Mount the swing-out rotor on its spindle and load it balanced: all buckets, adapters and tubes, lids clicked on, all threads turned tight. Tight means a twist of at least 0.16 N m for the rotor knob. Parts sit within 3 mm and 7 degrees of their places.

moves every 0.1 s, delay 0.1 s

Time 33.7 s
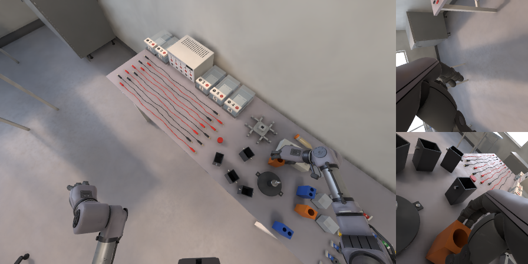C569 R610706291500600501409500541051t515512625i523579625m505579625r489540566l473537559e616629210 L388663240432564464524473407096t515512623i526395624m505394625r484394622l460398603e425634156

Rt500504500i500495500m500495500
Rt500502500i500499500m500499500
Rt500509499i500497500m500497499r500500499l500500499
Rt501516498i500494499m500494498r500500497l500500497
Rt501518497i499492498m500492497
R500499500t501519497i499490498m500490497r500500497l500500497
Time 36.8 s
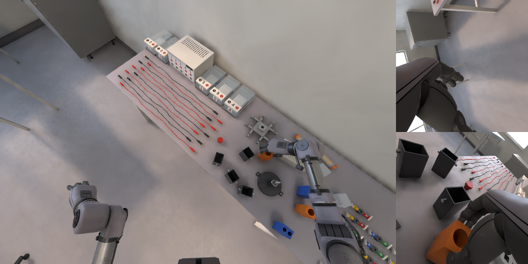C569 R596706300500600501408500539046t515515624i523576625m505576625r488543556l472540551e605638216 L388663240432564464524473407096t515512623i526395624m505394625r484394622l460398603e425634156

R500500500t501514498i499493499m500493498
Rt500505500i500498500m500497500
Rt500499500i500501500m500501500
hold
Ri500501500m500501500
Rt500499500i500501500m500501500
Rt500497500i500503500m500503500
Rt500496500i500505500m500506500r500499503l500499502
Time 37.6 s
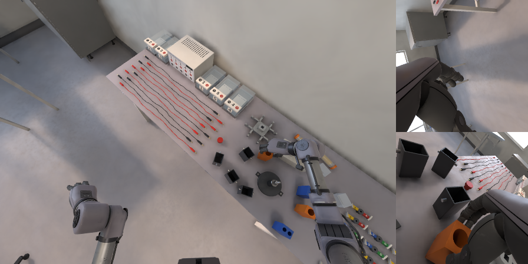C569 R596706300500600501408500539050t515512625i523578625m505578626r488543556l472540551e605638216 L388663240432564464524473407096t515512623i526395624m505394625r484394622l460398603e425634156

Rt500498500m500505500r500499505l501498505
Rm500502500r500499505l501498505
R500499500t500501500r500499506l500499505
R500493500r500499505l500500504
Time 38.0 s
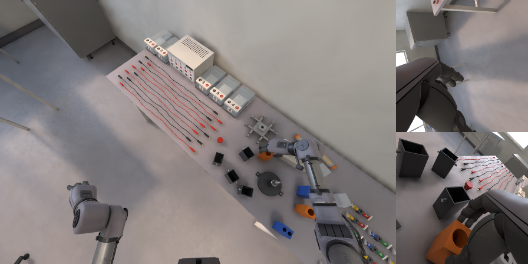C569 R596706300500600501408500539058t515510625i524582625m505583626r488542561l473538556e605638216 L388663240432564464524473407096t515512623i526395624m505394625r484394622l460398603e425634156

R500486502500503500500r500499504
R501479509500511500500
R501477517500520500500
R502486525500529500500t500501500
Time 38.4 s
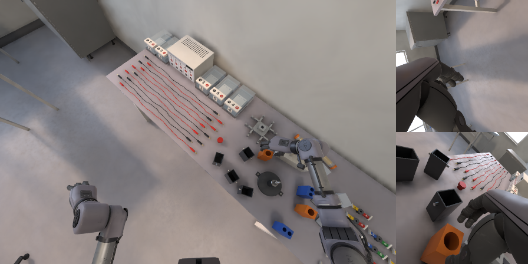C569 R596699302501600501413500549057t515510625i524582625m505583626r489540566l473538559e607636215 L388663240432564464524473407096t515512623i526395624m505394625r484394622l460398603e425634156

R502500528500535500500
R501508530500537500500
R501509530501537500500
R502509531501537500500
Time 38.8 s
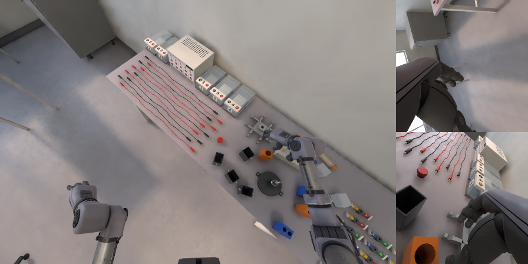C569 R597699314500600500446500584056t515511625i524582625m505583626r489540566l473538559e602640215 L388663240432564464524473407096t515512623i526395624m505394625r484394622l460398603e425634156

R502510530501537500500
R502510531500538499500
R502510530500538499500
R502509531500538499500
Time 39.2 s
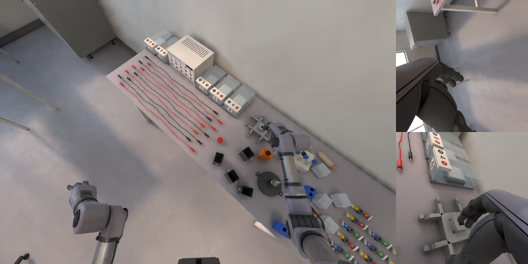C569 R598703326500600500496500600056t515511625i524582625m505583626r489540566l473538559e587646222 L388663240432564464524473407096t515512623i526395624m505394625r484394622l460398603e425634156

R502509531500537499500
R501509530500537499500
R501509528500535499500
R500507522500527499500
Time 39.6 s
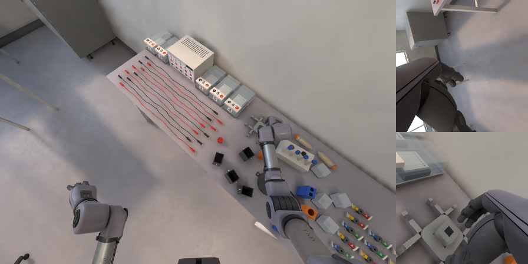C569 R599706339499600500547500588056t515511625i524582625m505583626r489540566l473538559e573646236 L388663240432564464524473407096t515512623i526395624m505394625r484394622l460398603e425634156

R500504515500517499500
R500503507500509499500
hold
hold
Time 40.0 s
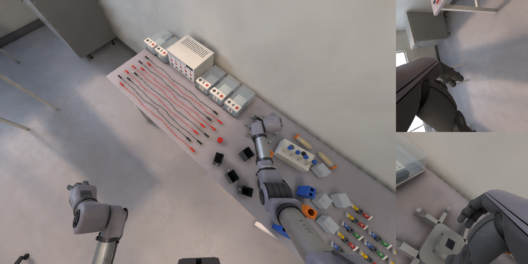C569 R599708344500600500566500575056t515511625i524582625m505583626r489540566l473538559e567643247 L388663240432564464524473407096t515512623i526395624m505394625r484394622l460398603e425634156

hold
R500505500
R500511500
R500519499
R501524499
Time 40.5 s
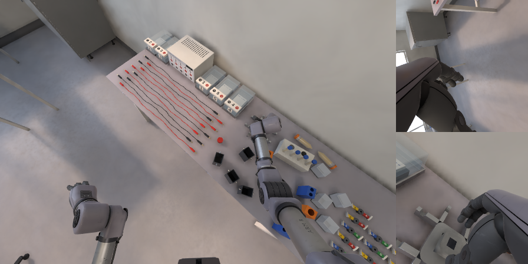C569 R599710344500600500566500575056t515511625i524582625m505583626r489540566l473538559e567642248 L388663240432564464524473407096t515512623i526395624m505394625r484394622l460398603e425634156

R501522499
R500515500t500501500i500498500m500498500
R500507500t500504500i500495500m500494500
R500503500
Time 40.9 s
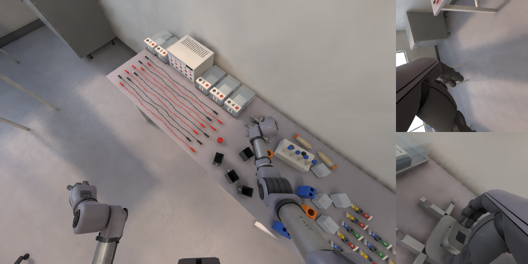C569 R599718344500600500566500575056t515511625i524582625m505582626r489540566l473538559e566640251 L388663240432564464524473407096t515512623i526395624m505394625r484394622l460398603e425634156

Rt500505500i500495500m500494500
Rt500504500i500495500m500494500
Rt500504500i500495500m500494500
Rt500504500i500495500m500494500
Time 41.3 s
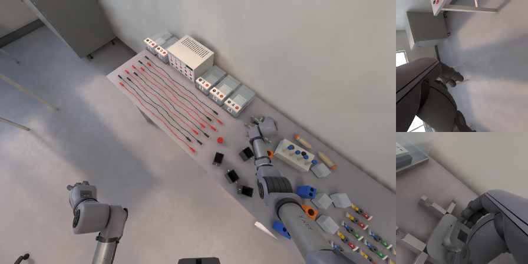C569 R599719344500600500566500576043t515517625i523576625m505574626r489540566l473538559e566640252 L388663240432564464524473407096t515512623i526395624m505394625r484394622l460398603e425634156

Rt500504500i500495500m500499499
Rt500505500i500495500
Rt500507498i500497499m500494498
Rt502519495i499491497m500487496r500500498l500500498
Rt503531490i499485496m500482494r500500497
R500498500t503533489i499483495m500482493r500500497l500500497
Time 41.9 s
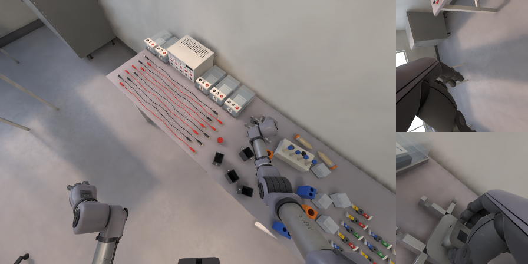C569 R599719344500600500566500575036t515520624i523572625m505572625r489540566l473538559e566640252 L388663240432564464524473407096t515512623i526395624m505394625r484394622l460398603e425634156

R500492500t503533489m500482494r500500497
R500482500r500500497l500500498
R501463502l500500498
R501445502m500482493r500501497l500500498
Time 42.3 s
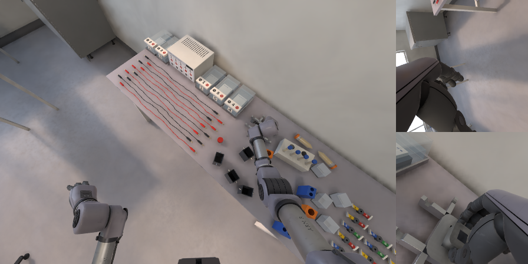C569 R599717343500600500566500575034t515522624i523571625m505570626r489540561l473538556e567641250 L388663240432564464524473407096t515512623i526395624m505394625r484394622l460398603e425634156

R501435494
R501437483r500501497l500501498
R502448465
R502462451499501500500
